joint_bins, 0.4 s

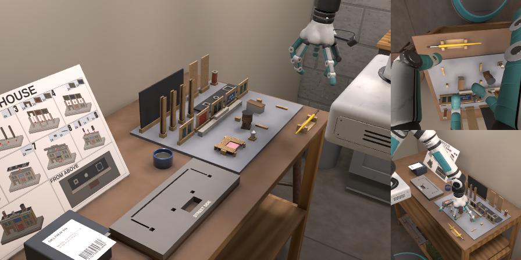R joints 48 25 122 8 33 -86, 371 -314 184, 6 4 -100, 85 53 7, 67, tips 0 -51 147, 113 -37 129, 22 30 140, -22 30 140, -113 -37 129. Torso joints 865. Base. Camera -16 952 690, 45 -74 -49, -84 -54 4

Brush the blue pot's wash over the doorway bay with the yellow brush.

129 131 131 135 123 195 61 128 139 117 128 128 128 123 122 126 133 122 126 128 128 128 128 128 128 128
